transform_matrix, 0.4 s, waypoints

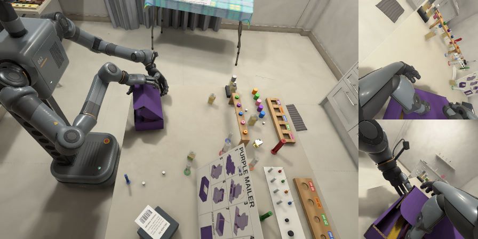R 515 42 144, 23 9 -97, 91 33 24, 96, tips 17 -33 109, 31 124 112, 6 125 113, -20 125 109. L 599 94 96, 5 -98 -17, -71 -16 69, 65, tips 20 -7 124, 27 -88 125, 6 -88 124, -16 -89 121. Base. Camera 685 -748 941, 3 60 -80, 100 3 6
right matrix: -0.337 0.914 0.226 0.515 0.942 0.325 0.087 0.042 0.006 0.242 -0.970 0.144; gripper: 0.096; thumb: 0.017 -0.033 0.109; index: 0.031 0.124 0.112; middle: 0.006 0.125 0.113; ring: -0.020 0.125 0.109
left matrix: 0.703 -0.710 0.051 0.599 -0.085 -0.155 -0.984 0.094 0.707 0.687 -0.169 0.096; gripper: 0.065; thumb: 0.020 -0.007 0.124; index: 0.027 -0.088 0.125; middle: 0.006 -0.088 0.124; ring: -0.016 -0.089 0.121
base: 0.000 0.000 0.000

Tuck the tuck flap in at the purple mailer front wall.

right matrix: -0.337 0.903 0.266 0.523 0.942 0.321 0.100 0.042 0.005 0.284 -0.959 0.141; thumb: 0.017 -0.029 0.112
left matrix: 0.703 -0.710 0.049 0.598 -0.088 -0.155 -0.984 0.094 0.706 0.687 -0.171 0.094; gripper: 0.068; thumb: 0.015 -0.004 0.123; index: 0.028 -0.088 0.125; ring: -0.016 -0.087 0.121
